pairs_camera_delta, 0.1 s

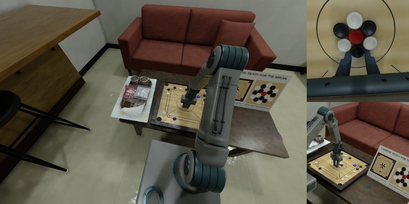R 268 38 897, 0 58 81, 97 19 -14, 27. Base. Camera 1266, 0 -58 -82

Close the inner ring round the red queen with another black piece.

position x=+0 y=+0 z=+1 rotation rx=+0.0 ry=-0.3 rz=-0.4 grip=+11 | base forward=+0 left=+0 turn_left=+0.0
